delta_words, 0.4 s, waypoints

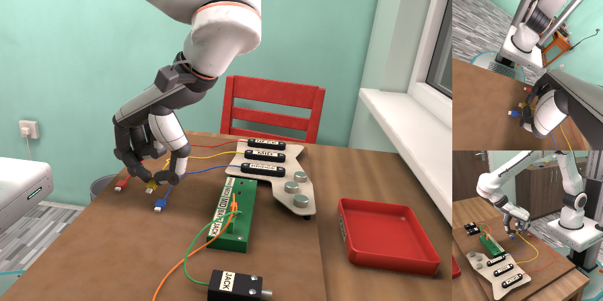R -102 298 541, 8 100 0, -87 7 49, 0, tips 24 50 154, 26 80 157, 9 62 91, -14 58 81, -31 59 73. Base. Camera 1106, 2 40 92, 100 -6 0

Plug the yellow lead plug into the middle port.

R right 24 up 11 near 4 tipaway 11 cw 10 tipright 8t502510496i502491495m500501499r499503498l500500499 B500500500
